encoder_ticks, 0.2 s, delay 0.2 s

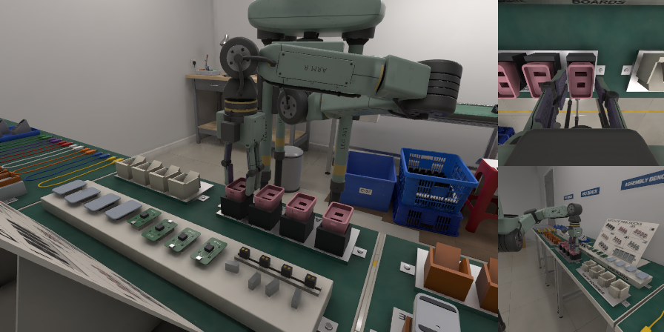R joints -56 102 72 128 69 97 117, 574 -67 50, 0 -1 -100, -22 -98 1, 49. Torso joints 618. Base. Camera 1068 118 309, -87 -29 -39, -32 95 1
1415,3205,2862,3500,2836,3147,3385,49,618,0,0,2048

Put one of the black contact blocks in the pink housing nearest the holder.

1416,3208,2857,3494,2830,3151,3388,20,618,0,0,2048
